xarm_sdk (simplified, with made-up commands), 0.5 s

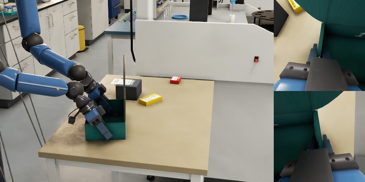R 545 -114 27, 59 -1 -80, 26 -94 20, 25. L 483 124 38, 55 26 -79, 25 -96 -14, 17. Base. Camera 950 -1414 746, -20 91 -37, 98 21 -1
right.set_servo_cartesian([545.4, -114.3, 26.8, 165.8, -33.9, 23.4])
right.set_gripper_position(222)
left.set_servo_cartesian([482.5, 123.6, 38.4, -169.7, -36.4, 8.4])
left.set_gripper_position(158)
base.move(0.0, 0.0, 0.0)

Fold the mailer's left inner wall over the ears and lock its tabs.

right.set_servo_cartesian([547.6, -117.7, 11.3, 165.3, -35.2, 23.5])
right.set_gripper_position(215)
left.set_servo_cartesian([484.2, 127.5, 32.8, -166.4, -35.5, 7.0])
left.set_gripper_position(294)
